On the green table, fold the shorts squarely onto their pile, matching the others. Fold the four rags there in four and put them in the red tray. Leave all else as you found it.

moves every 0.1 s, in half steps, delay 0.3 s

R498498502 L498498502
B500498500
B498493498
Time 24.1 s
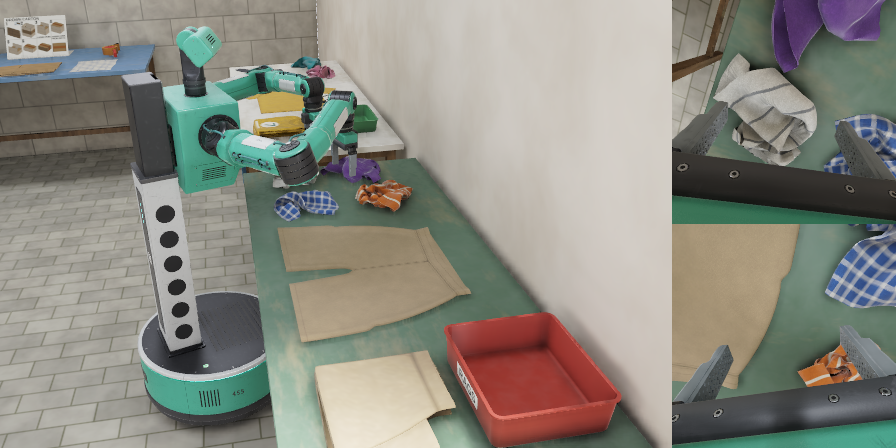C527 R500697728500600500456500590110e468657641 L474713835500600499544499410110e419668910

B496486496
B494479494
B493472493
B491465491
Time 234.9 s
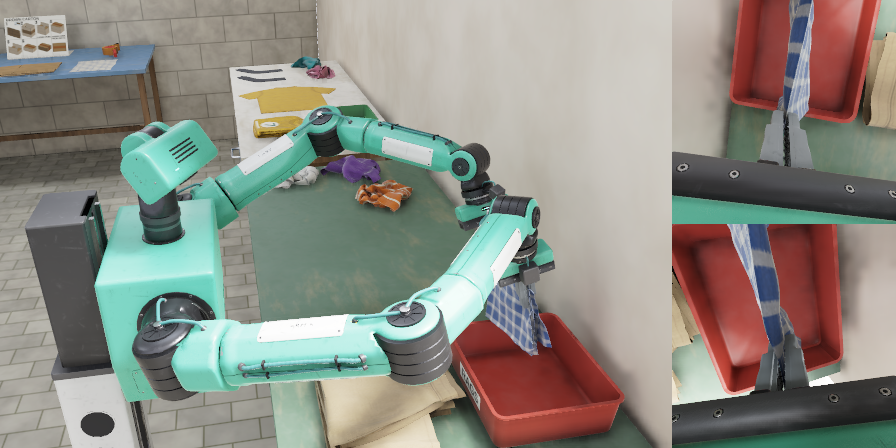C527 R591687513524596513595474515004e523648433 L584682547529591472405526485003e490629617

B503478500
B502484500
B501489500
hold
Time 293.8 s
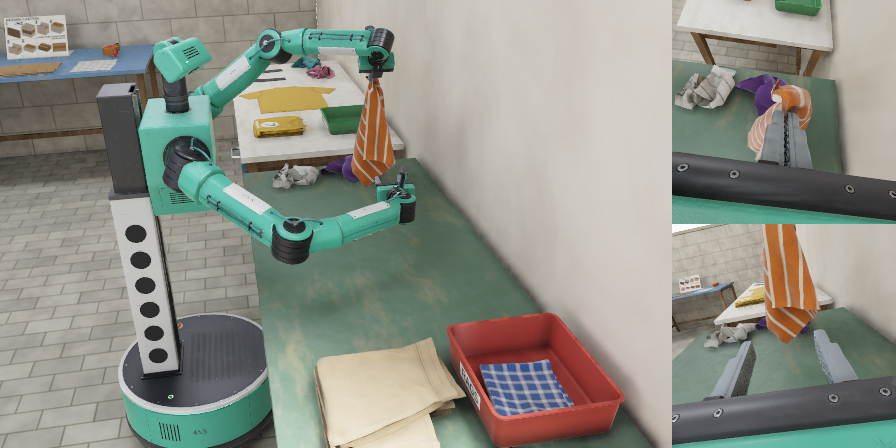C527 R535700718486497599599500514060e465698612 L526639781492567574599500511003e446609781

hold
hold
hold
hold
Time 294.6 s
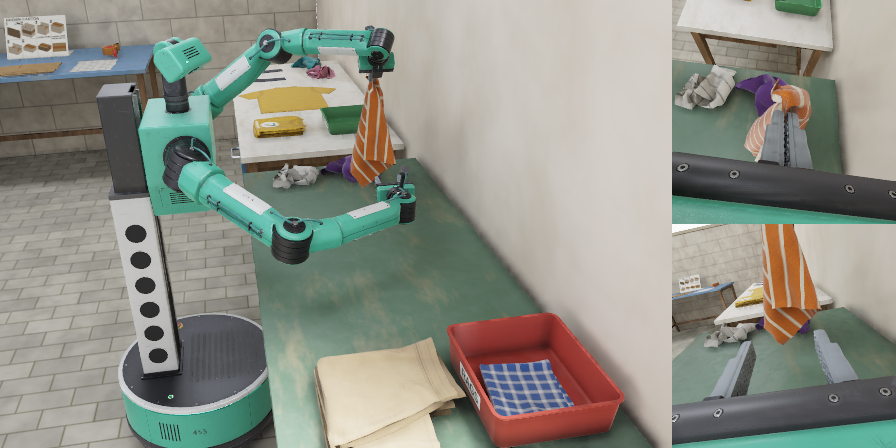C527 R535700718486497599599500514060e465698612 L526639781492567574599500511003e446609781

hold
hold
hold
hold
hold
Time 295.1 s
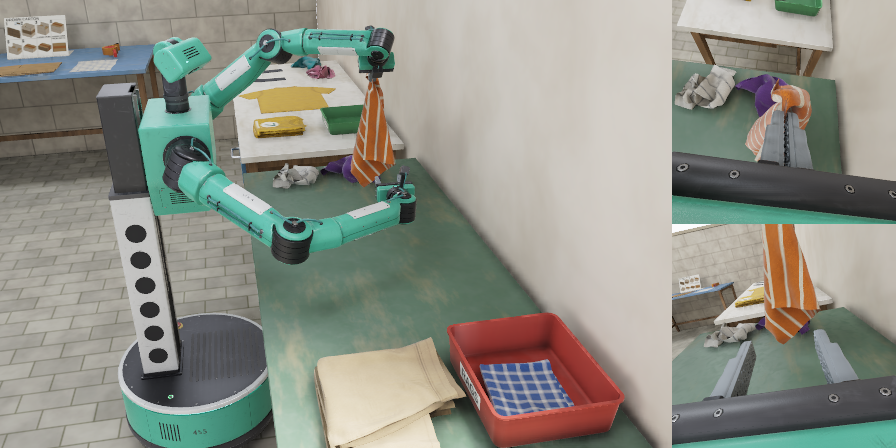C527 R535700718486497599599500514060e465698612 L526639781492567574599500511003e446609781

hold
R492496503500504498500
R483496506500510498497
R471498511502516500500
R462498514502522500500
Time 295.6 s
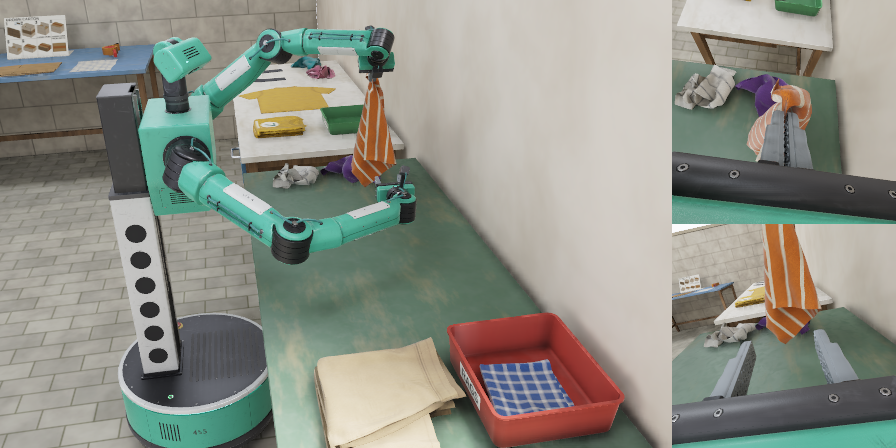C527 R535700718486497599599500514060e464698611 L527639781492567574599500511003e446609781

R456496519502528498500
R451496523502530498497
R451496526502532500500
R455498527500532500500
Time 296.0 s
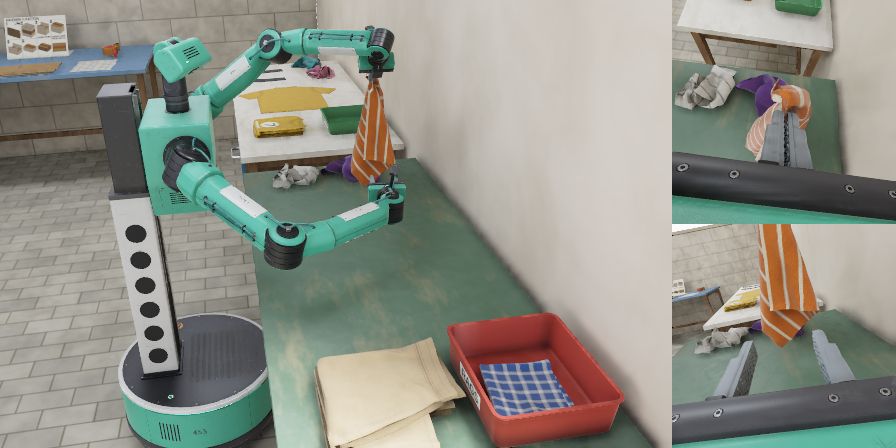C527 R529700720499496600600500501057e457700603 L526639781492567574599500511003e446609781

R459496527500532498500
R462496530502532498495
R466498532502534498500
R472498535502534500500
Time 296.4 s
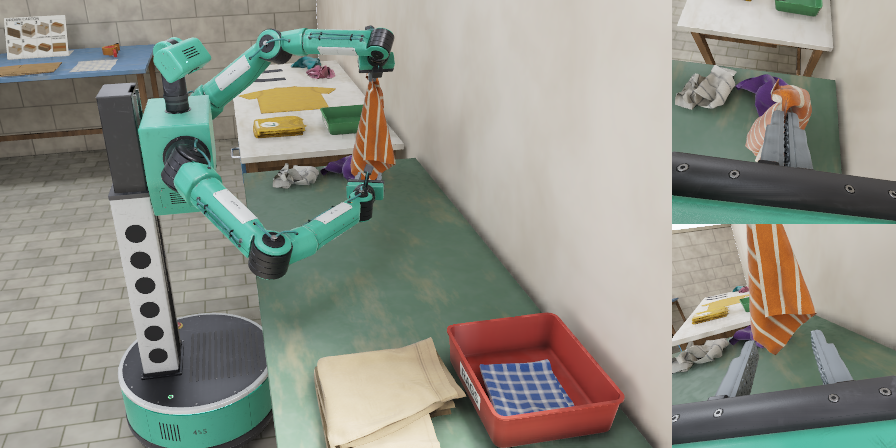C527 R519699726522495597597500478054e450702598 L526639781492567574599500511003e446609781

R480498536502532500500
R485498539502532498500e514546538
R489498541500534498500e518554550
R491498541500534500496e523552559
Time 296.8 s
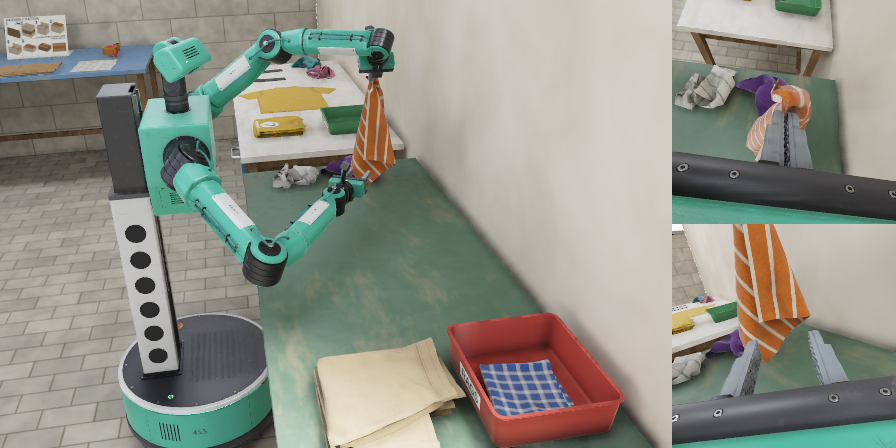C527 R513699732545494589589500455049e449708600 L526639781492567574599500511003e446609781

R493498541500532500500
R491500543500532498500
R491500545500534498500
R492500547500534498500
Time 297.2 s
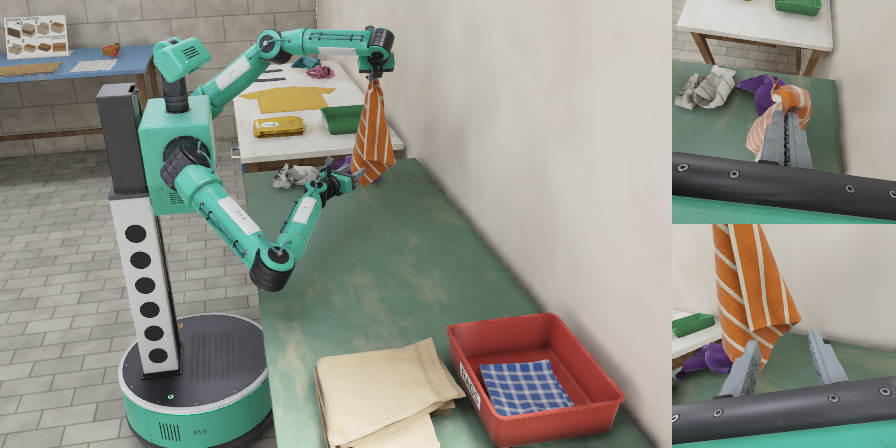C527 R511699740565493576576500435045e454719612 L526639781492567574599500511003e446609781

R492502547500534498500
R492504549500534500497
R500500498500500500500
R502500498
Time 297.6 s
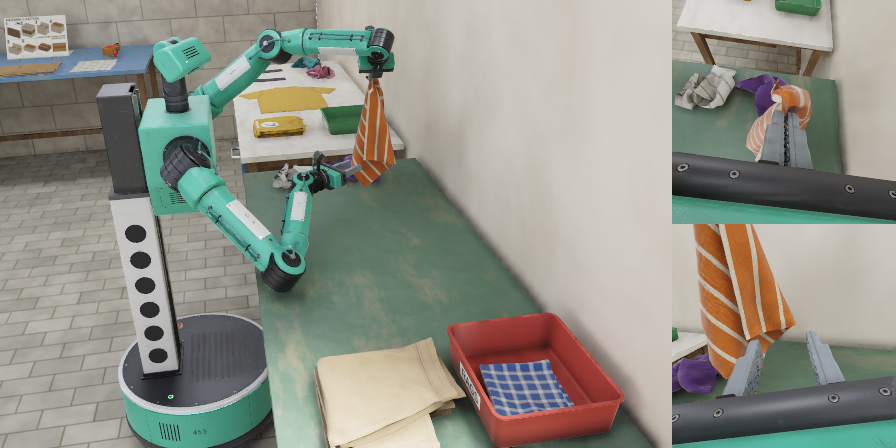C527 R510700749581492558559499419045e458729629 L526639781492567574599500511003e446609781

hold
hold
hold
hold
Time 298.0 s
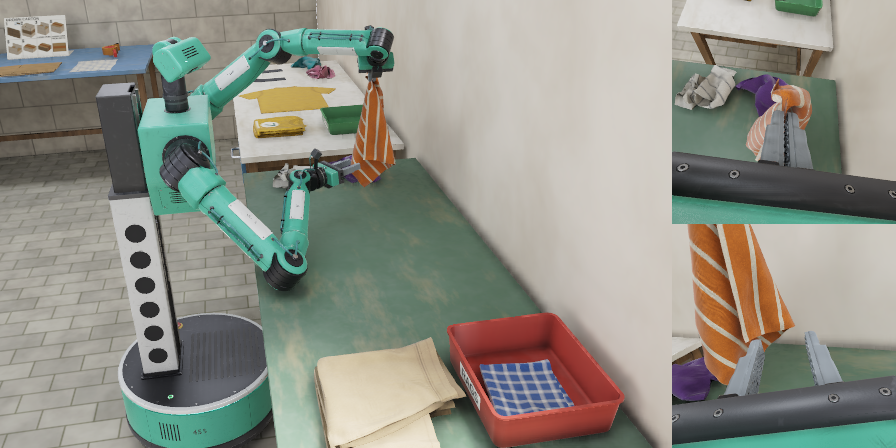C527 R510700750581492558558499418042e458729629 L526639781492567574599500511003e446609781

Re508488497
Re513480495
Re515476494
hold
R496496502
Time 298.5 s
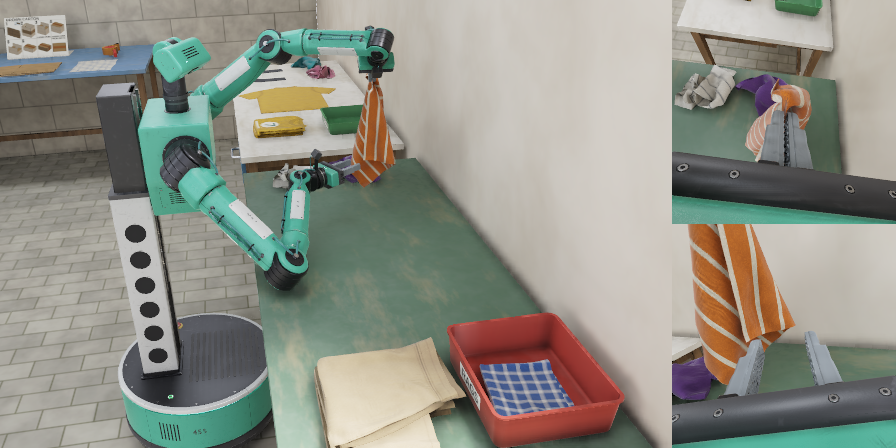C527 R511700750581492558558499418042e459728629 L527640781492567574599500511003e446610781

hold
hold
hold
hold
hold
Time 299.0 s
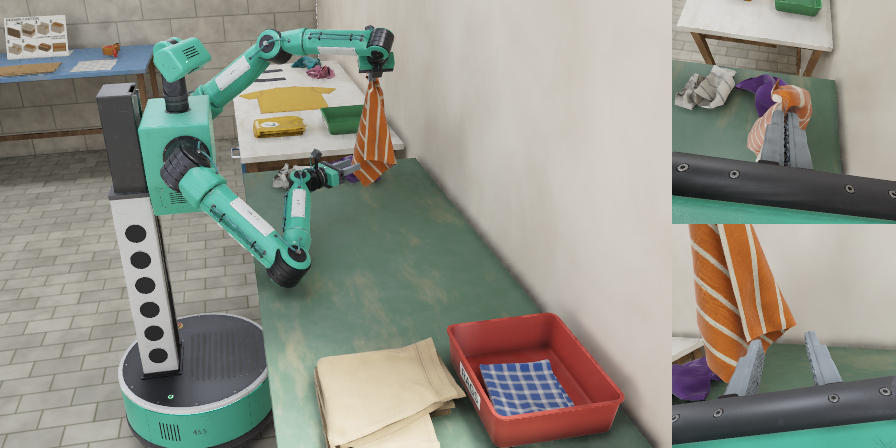C527 R510700750581492558558499419042e460726628 L526639781492567574599500511003e446609781

hold
hold
hold
hold
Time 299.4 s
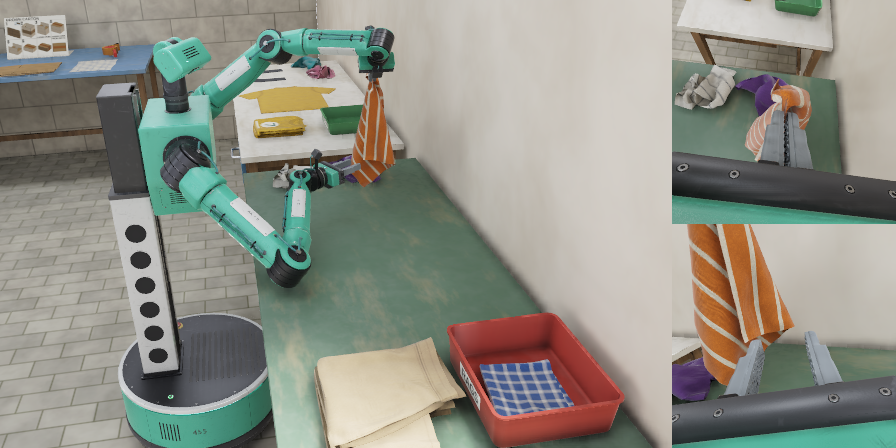C527 R510700750581492558558499419042e460726628 L526639781492567574599500511003e446609781

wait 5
Re508486497
Re523460493
Re534442488
Re537434490
Re535434494
Re533432496
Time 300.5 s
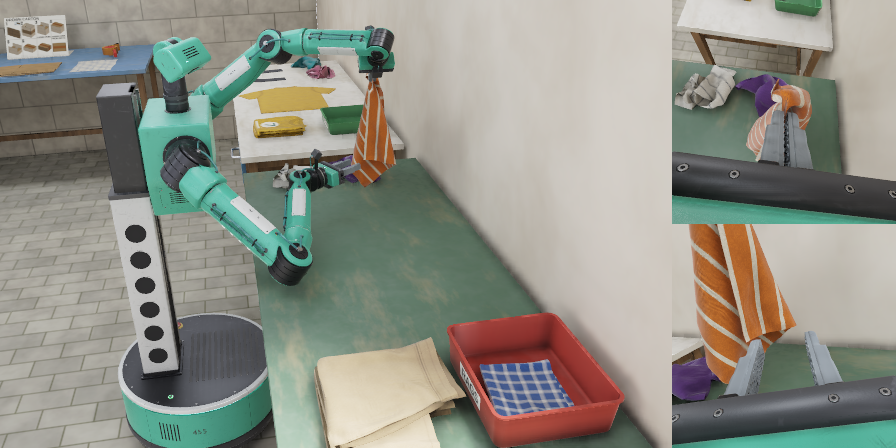C527 R510700750581492558558499418042e464719627 L526639781492567574599500511003e446609781

R498498500e532428498
Re530428501
Re528430505
R498496502e527426509
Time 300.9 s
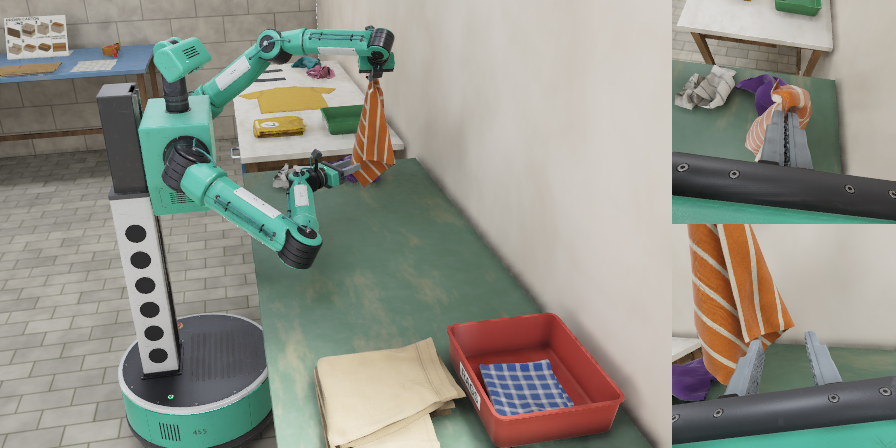C527 R510700750581492558558499419042e471705626 L526639781492567574599500511003e446609781

Re521442512
hold
hold
hold
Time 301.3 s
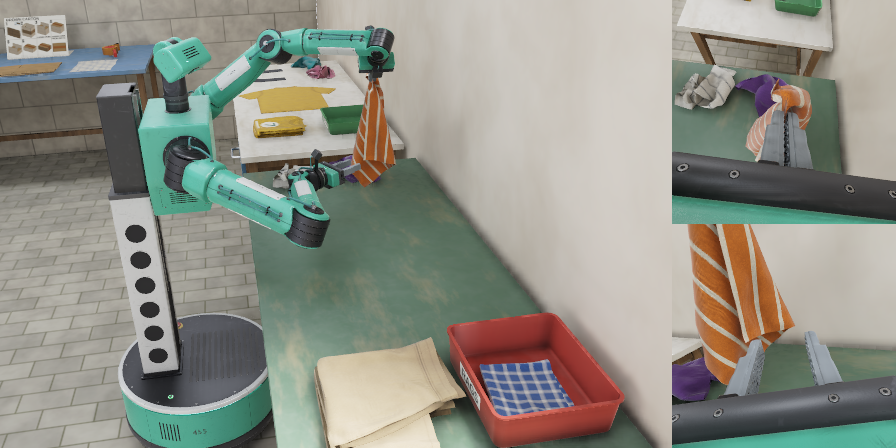C527 R510700750581492558558499419042e476691627 L526639781492567574599500511003e446609781

hold
hold
R497500510500502500497
R498500518498506502500
R498500532498510504500
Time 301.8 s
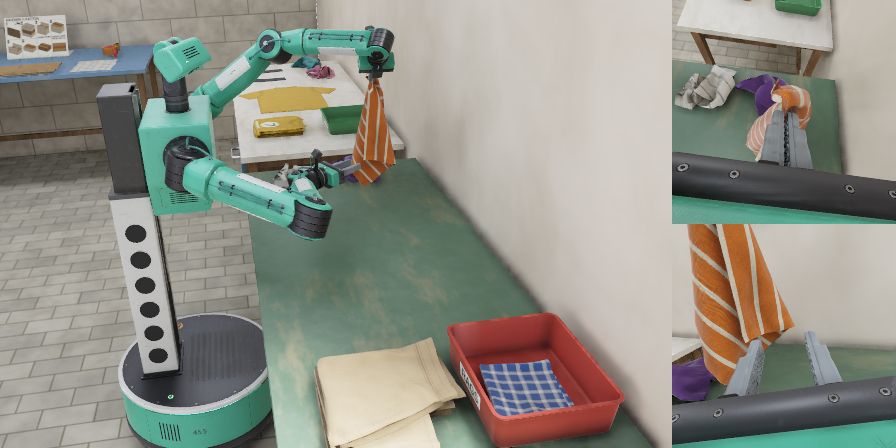C527 R510700750581492558558499419042e477690627 L526639781492567574599500511003e446609781

R497502542497514506500
R496504552497518508500
R495502558495520507500e527506596
R496502556495518507500
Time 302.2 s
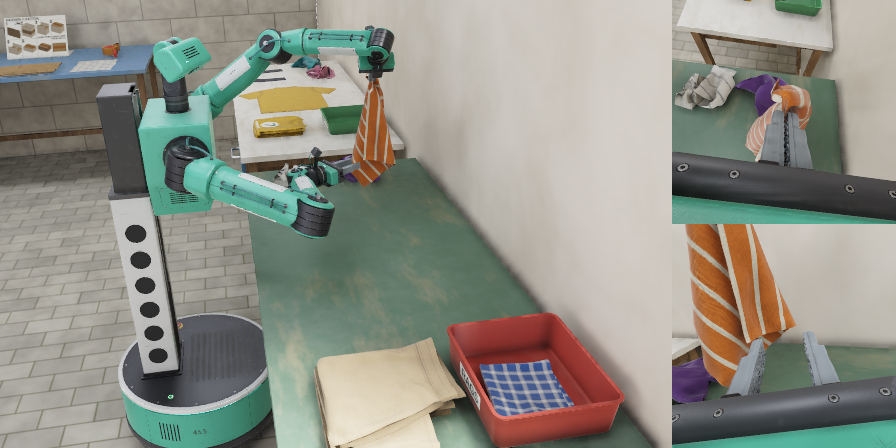C527 R510700754584494554554500416039e480692636 L526639781492567574599500511003e446609781

R496502548497516506500
R496502536497512506500
R495500524498508504500
R497498512
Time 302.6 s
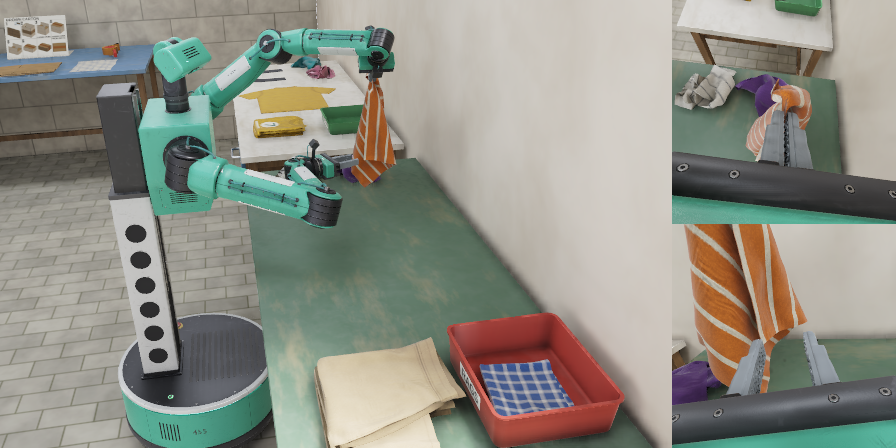C527 R510701765591501542542500409039e484694655 L526639781492567574599500511003e446609781

hold
hold
hold
R504500502
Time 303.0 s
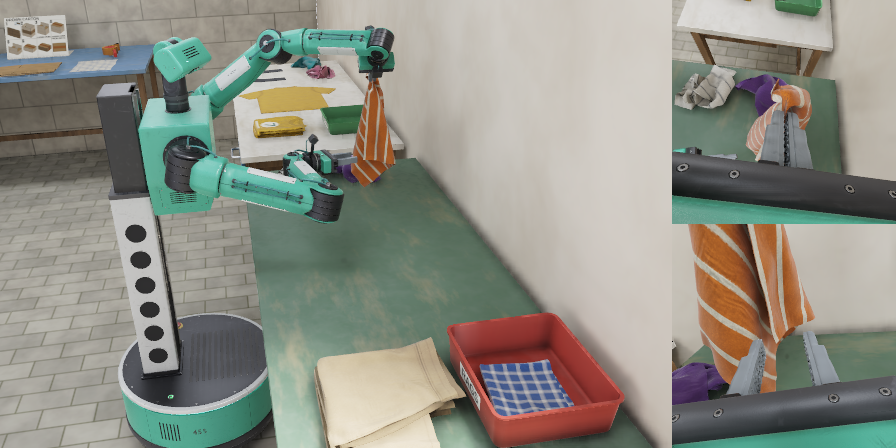C527 R510702770593503538538500407039e485694660 L526639781492567574599500511003e446609781

R511500507500500500497
R519502510
R525502513
R530502516
R536500516500500500497
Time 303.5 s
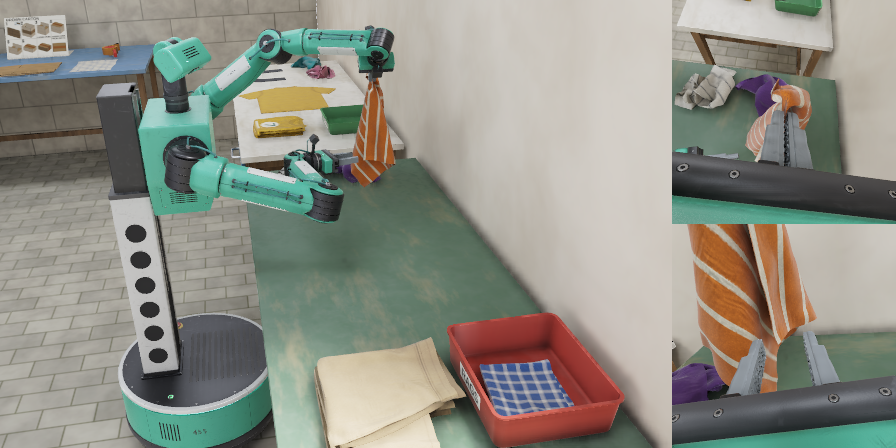C527 R512702770593503538538500407036e485694661 L526639781492567574599500511003e446609781

R534500516
R529500513
R521498510
R513498508500500500487
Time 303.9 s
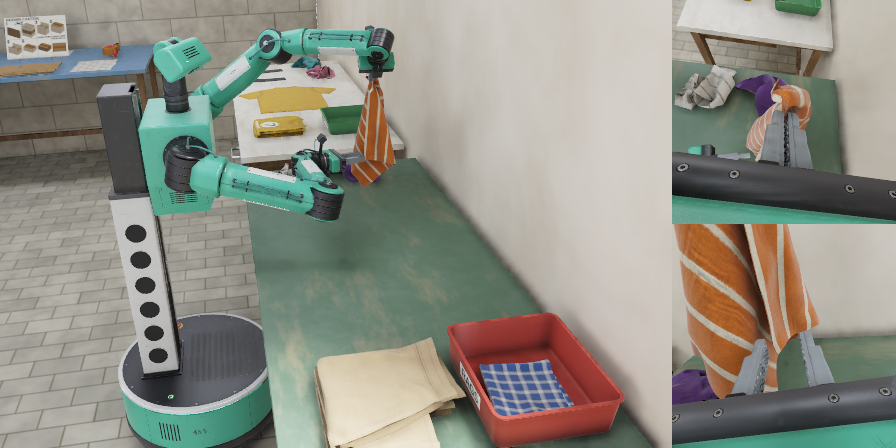C527 R519703773593503538538500407033e485694662 L526639781492567574599500511003e446609781

R507498505
R502498502500500498489
R500498502
R500500502500500500492
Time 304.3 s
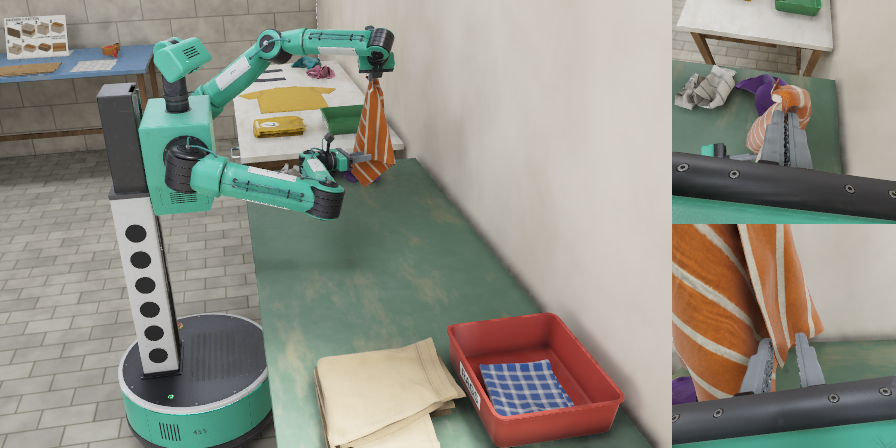C527 R524703775593504538538500407020e485694664 L526639781492567574599500511003e446609781

hold
hold
hold
hold
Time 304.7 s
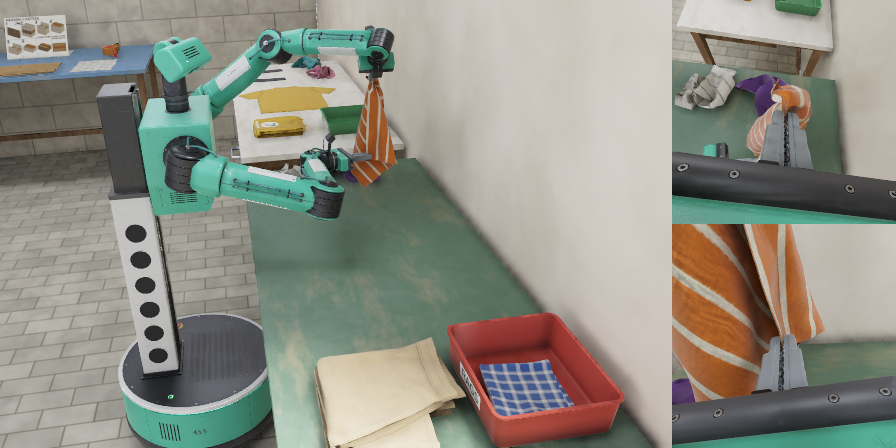C527 R524703776593503538538500407002e485694664 L526639781492567574599500511003e446609781

R496496500
hold
R496496500
hold
hold
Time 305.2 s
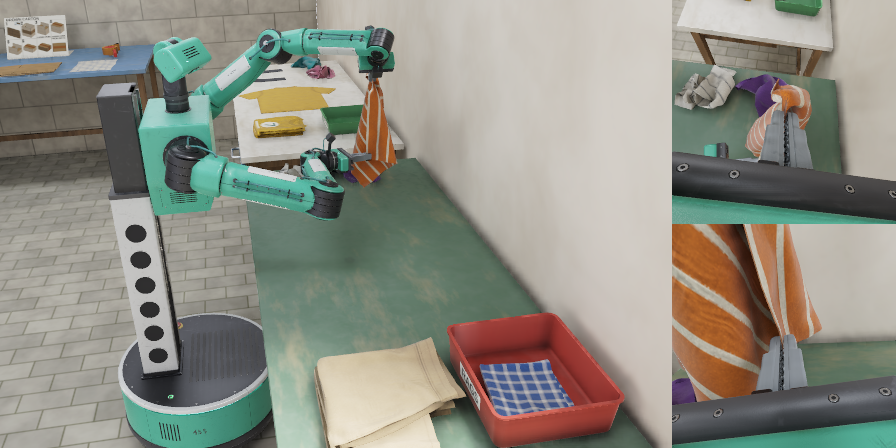C527 R524703776593503538538500407002e485694664 L526639781492567574599500511003e446609781

hold
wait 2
R498496496500496500500 L498500502496500500500
R499494490500490500500 L498502504490500497500
R502490482500484500500 L497506508483500494500e506502535
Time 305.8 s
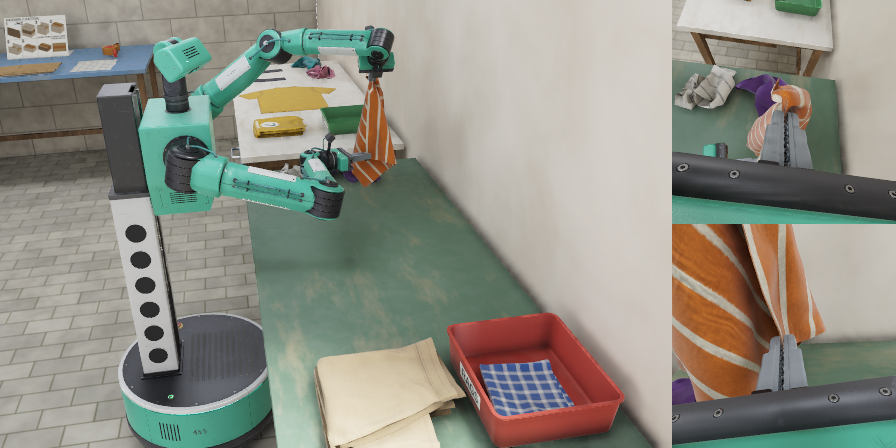C527 R524703776593503538538500407002e485694664 L526639781492567574599500511003e446609781

R503486476500480500500 L497508510477500493500e505500547
R503484470500476500500 L500512514471498493500
R506482464500472500500 L500512514467498492500
R506480462500470500500 L500514514465500490500
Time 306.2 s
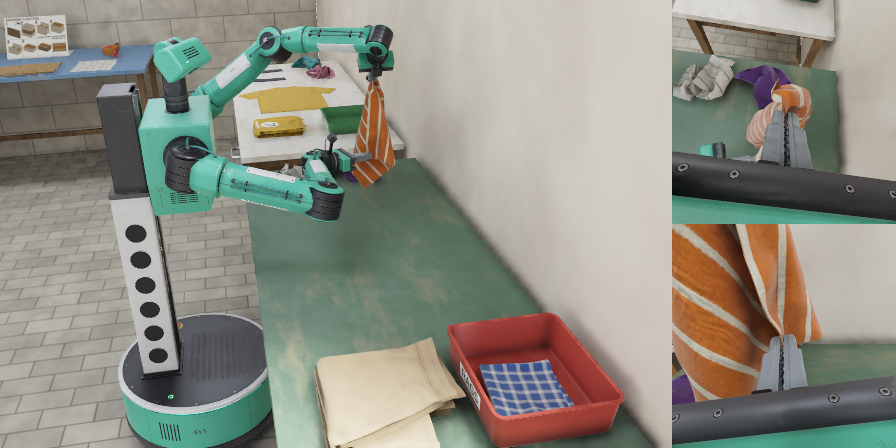C527 R524701772588503547547500412002e485691655 L527641782495575566599498511003e445608787

R506478462498468500500 L501512512465500490500
R506478462498468500500 L501514510465500490500
R509476461500468500500 L501514506465498490500
R508476463500468502500 L502514504467500490500e492502553
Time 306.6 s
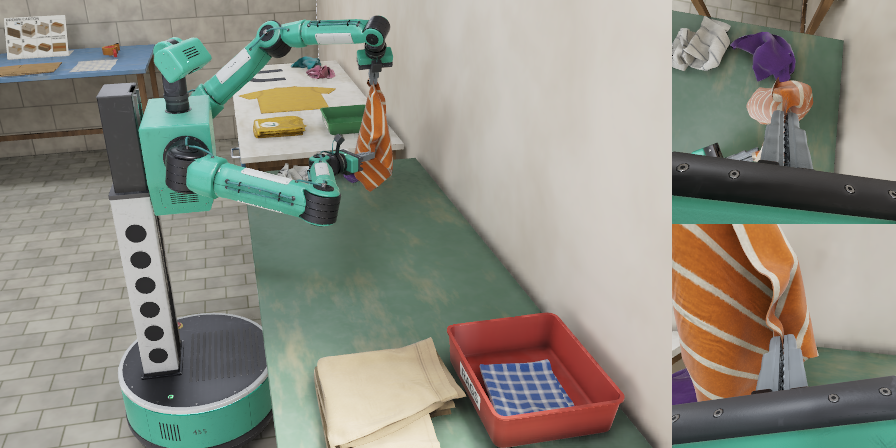C527 R526697764577503564564500423002e482686637 L528644785500589546599494512003e444606801

R509476461498466502500 L502512502469502492500
R509474459496464502500 L502512502473502491500
R511474457494464501500 L502512502475502491500
R513470459494464501500 L502512502475504491500
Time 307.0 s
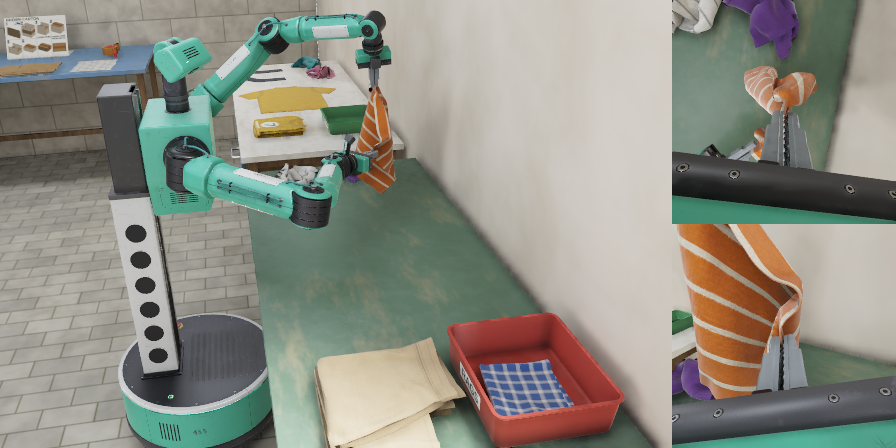C527 R528692756560504580580500440002e476680622 L529647786506597524599491514003e441606813

R515470459494464503500 L502514502475504491500
R515470459494464503500 L502514502475502491500
R513470461494462503500 L502512502477502493500
R513470461494462501500 L502510502477504493500
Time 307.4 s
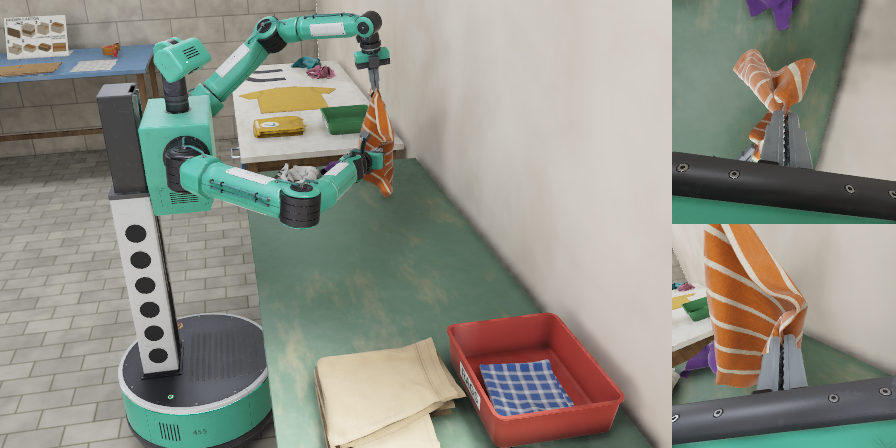C527 R531687747538508592593499462002e470674613 L530650786512599506598487513003e439608824

R512468465494464501500 L502512502475504491500e493518543
R512468469488470501500 L502512502475504491500
R511466473482476500500 L500512502477504491500
R511464475474484497500 L500512500479504493500
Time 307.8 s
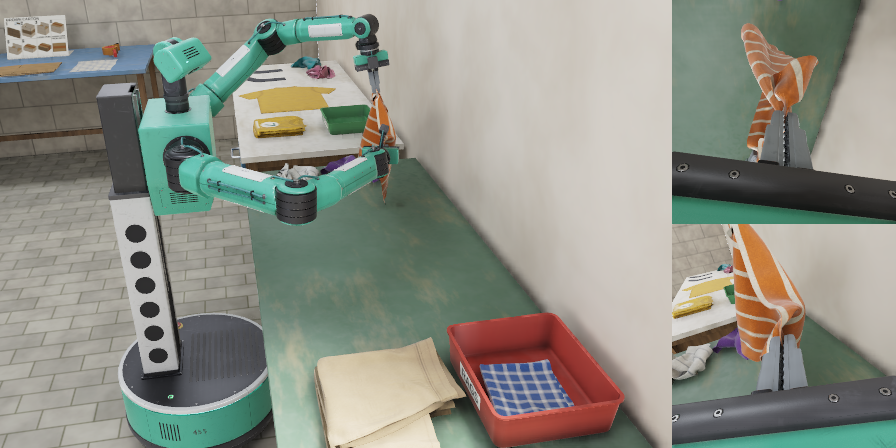C527 R535681738512513598599499488002e470670612 L531653786517598488598484514003e437611834

R513464477468488494500 L502512498478504495500
R512462479465490492500 L504512496478504495500
R513464477465490492500 L504510496479504493500
R510464479465490492500 L502512496479504493500
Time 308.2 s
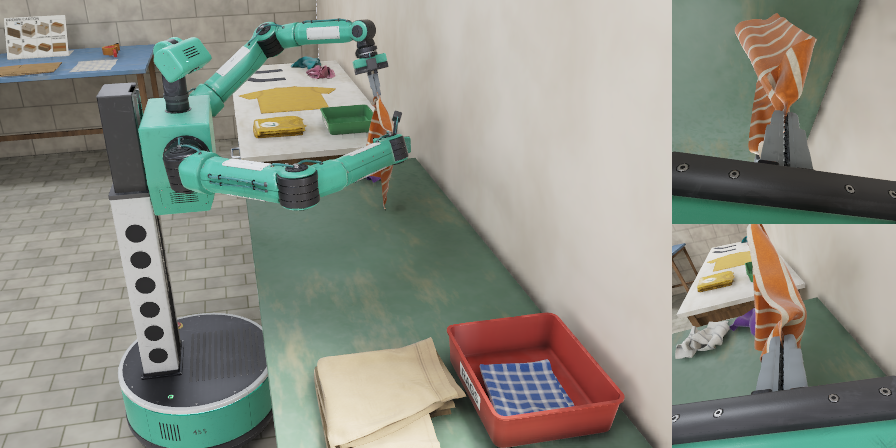C527 R538674733500529596600496501002e471658615 L532656786521594472597482514003e436616842

R510468481465492492500 L503510494479504493500
R510472483465492492500 L505510495480504496500
R512480483465494492500 L504506496482502496500
R512484485465498490500 L504508496487502494500
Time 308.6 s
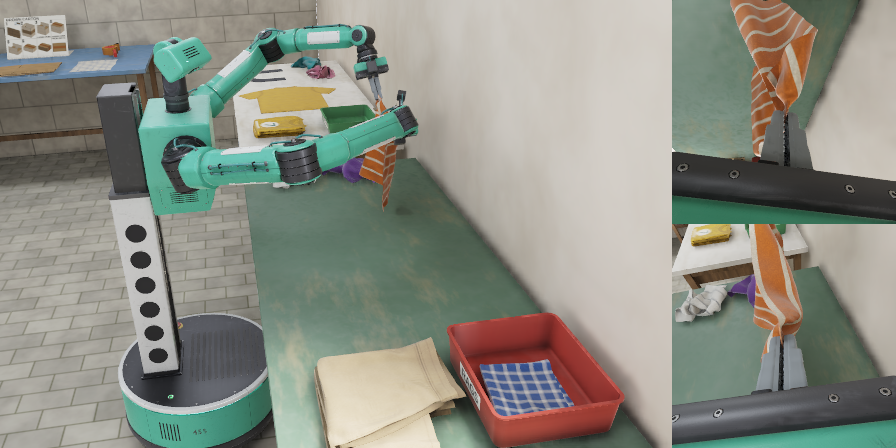C527 R540667728496552585599492510002e472644621 L533658785524587457597480513003e435622849

R510484485467504488500 L505506495491502495500
R508486485467506486500 L505506495493502495500
R508488485466506484500e492448535 L507502495493502495500
R508490487466506484500e491448539 L506504497493502495500
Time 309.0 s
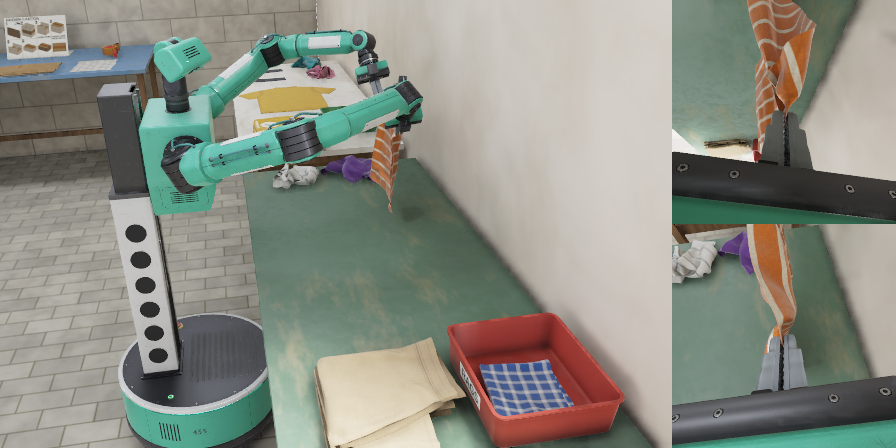C527 R543664725499572569598488513002e472634628 L535660784525582448597479514003e436627852

R507488489467506486500e491454539 L508504499493500495500e508510497
R510490487467506486500 L508504499495500495500
R509492489467506486500 L506500497495502495500
R507494491471506487500 L507502495494502497500
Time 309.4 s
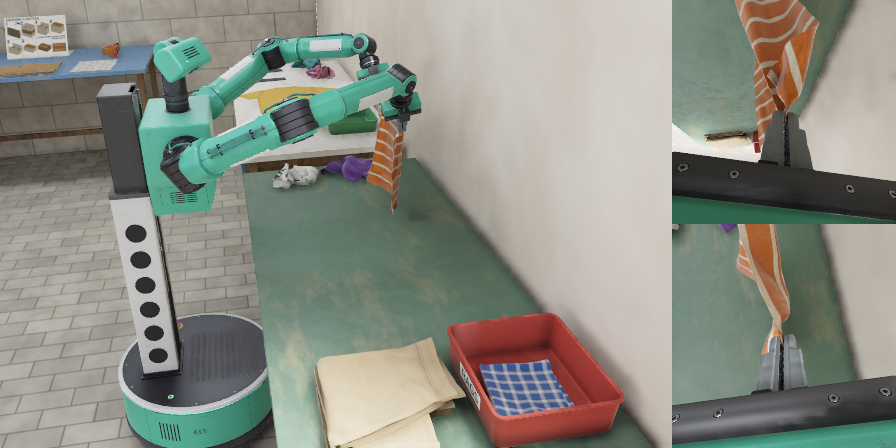C527 R545662722510586550597481513002e469623634 L537662783527578444596476514003e436630853

R505494493475504489500 L506500497494502497500
R503496494481502492500 L504500498496500498500
R500498496487502494500 L502500498496500498500
hold
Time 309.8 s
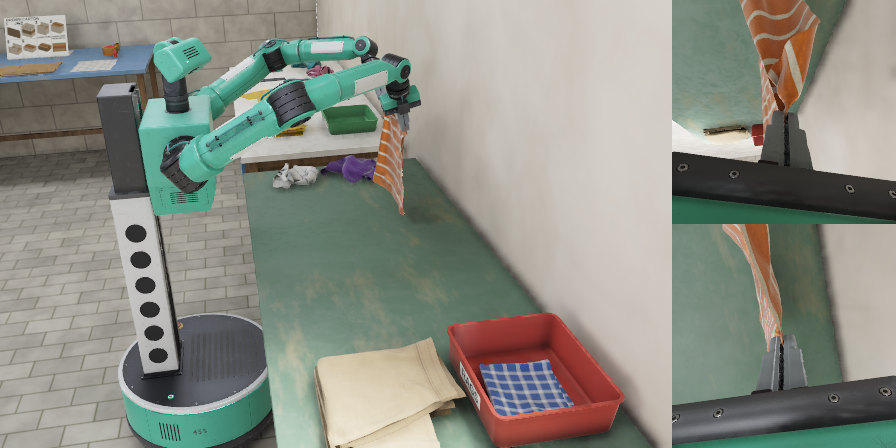C527 R548661720520593530596475513002e467616641 L538662782528575440596475514003e437632853

R496496500498500498500
R496498500
hold
hold
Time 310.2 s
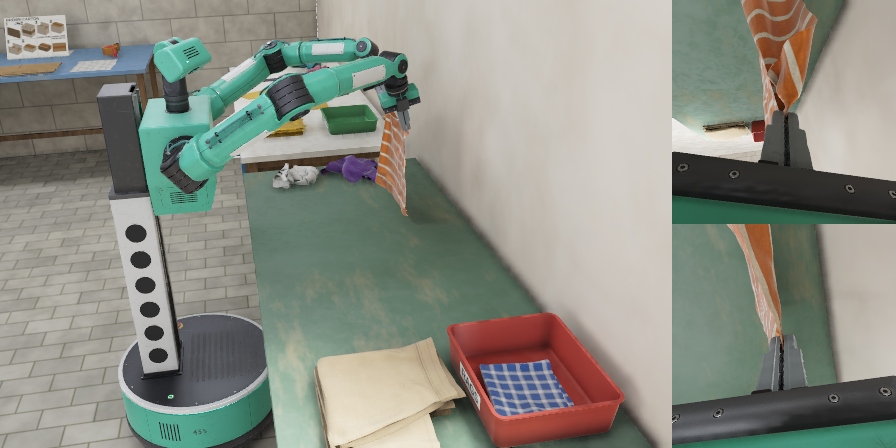C527 R548661720522594524596474514002e467614644 L539663782529574439596474514003e437633854

hold
hold
L498496498
hold
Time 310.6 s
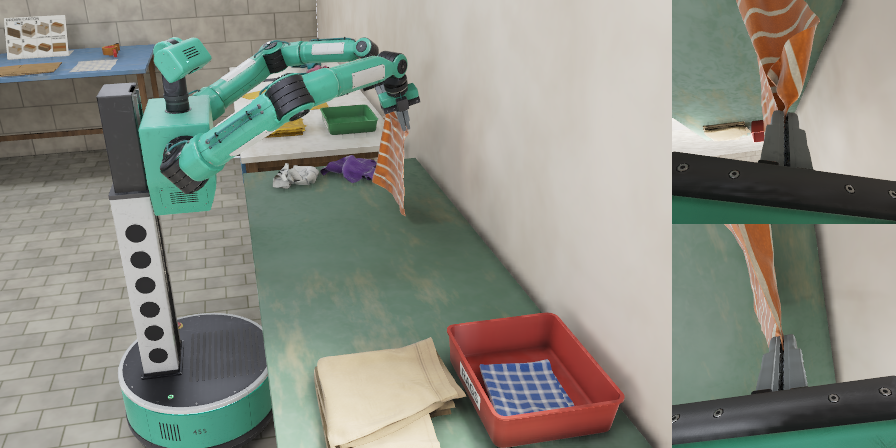C527 R548661720522594524595474514002e467614643 L539663782529574439596474514003e437633854

hold
hold
hold
hold
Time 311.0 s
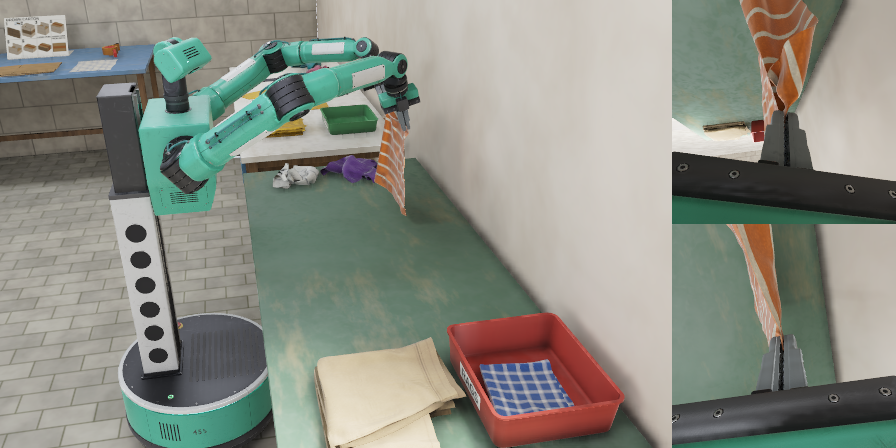C527 R548661720522594524595474514002e467614643 L539662782529574439596474514003e438633853

R504500498 L504500500500500498500
R512502499500500498500 L512502501
R524506501500500496500 L524506501498502496500
R532508502501500492500 L532508502497502494500
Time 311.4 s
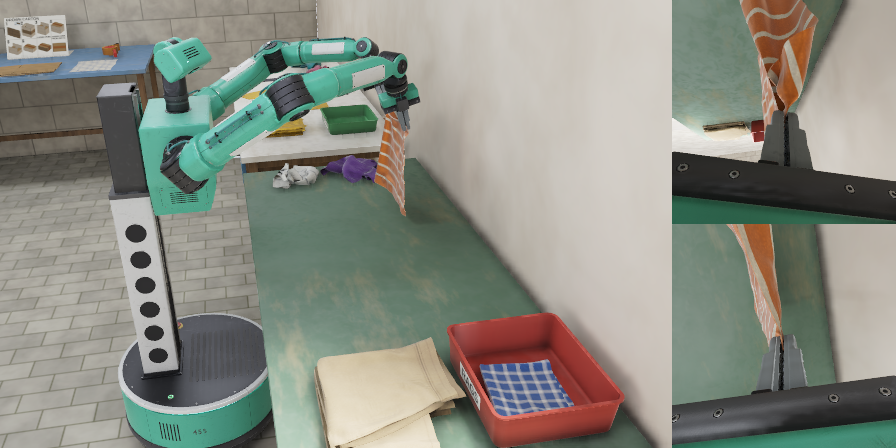C527 R548661720522594524595474514002e467614644 L540662782529574439596474514003e438633853

R540510501501500492500 L540510503495502491500
R546510499501500490500 L546510505495500489500
R550510500501500490500e521520531 L548512504495502489500
R548512502501500490500e521520531 L548512504495502489500
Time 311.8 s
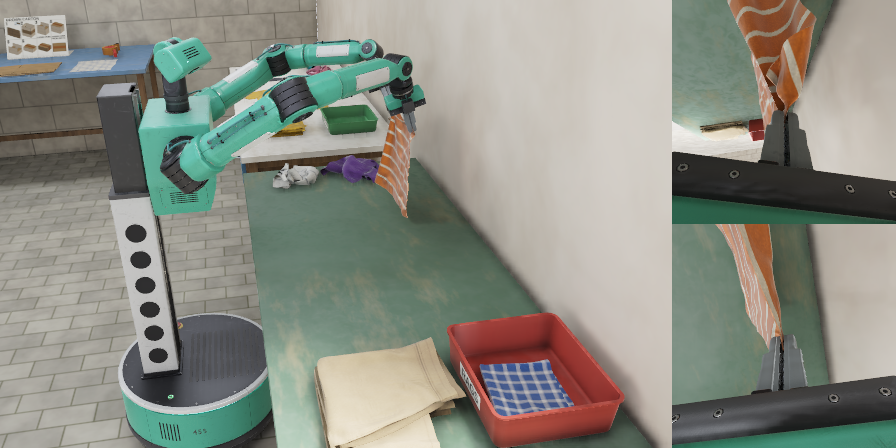C527 R555663720526593525595470514002e469617646 L546664783531571437595471513003e442636851

R548510502501500490500e523524531 L550512504495502489500
R546512499501500490500e525526531 L548510506495500489500
R542510501501500492500 L542510503495500491500e536540464
R536508500501500492500 L536508504497502492500
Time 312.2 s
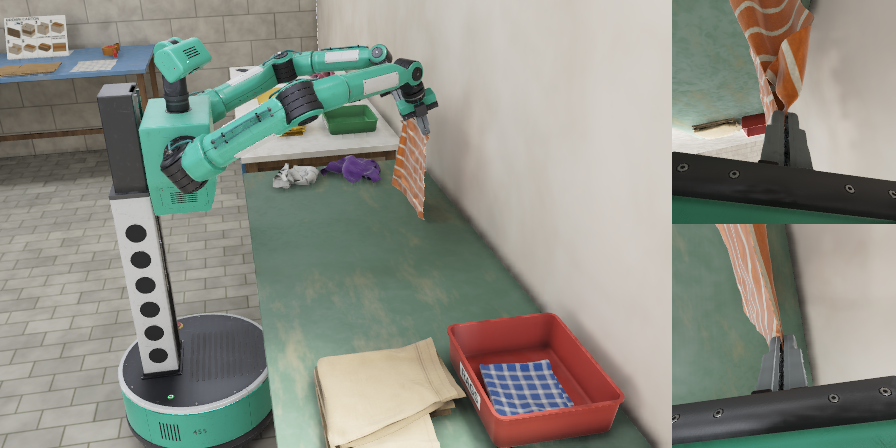C527 R566666721532591525592464513002e473620651 L557667784535567434593465513003e448642845

R526504501 L526508503497502494500
R516504500500500496500 L516502502
R506500499 L506498501
L498498500500500498500
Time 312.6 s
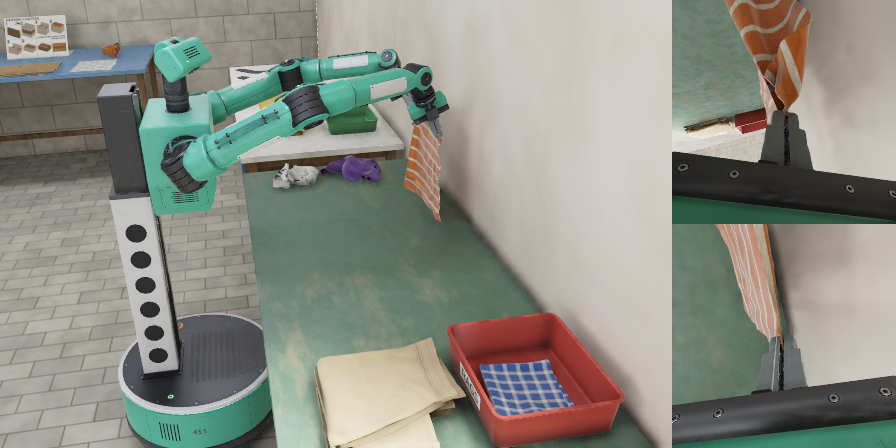C527 R575668721536590526591460513002e476624656 L566670785537563432591460513003e453648839

R496496498500500498500 L496498500
hold
hold
hold
